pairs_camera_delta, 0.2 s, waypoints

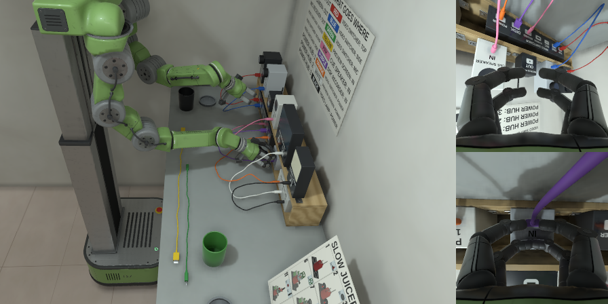R 190 23 1502, 85 32 41, -11 -65 75, 14, tips 19 -13 130, 18 17 130, -18 5 131, -18 -5 131. L 85 -240 1502, 54 18 82, -62 -57 53, 18, tips 18 17 130, 18 -17 130, -18 -16 130, -18 16 130. Base. Camera 1070, 9 -73 -68

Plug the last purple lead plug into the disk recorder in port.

R: position x=+5 y=-1 z=-1 rotation rx=+0.1 ry=+0.3 rz=-0.3 grip=-14 thumb thumb_x=+0 thumb_y=+18 thumb_z=-11 index index_x=-1 index_y=-26 index_z=-17 middle middle_x=+0 middle_y=-26 middle_z=-22 ring ring_x=+0 ring_y=+26 ring_z=-21 | L: position x=+1 y=+0 z=+1 rotation rx=+0.0 ry=-0.1 rz=+0.1 grip=+1 thumb thumb_x=+0 thumb_y=+0 thumb_z=-1 index index_x=+0 index_y=+0 index_z=+0 middle middle_x=+0 middle_y=+0 middle_z=+0 ring ring_x=+0 ring_y=+0 ring_z=+0 | base forward=+0 left=+0 turn_left=+0.0
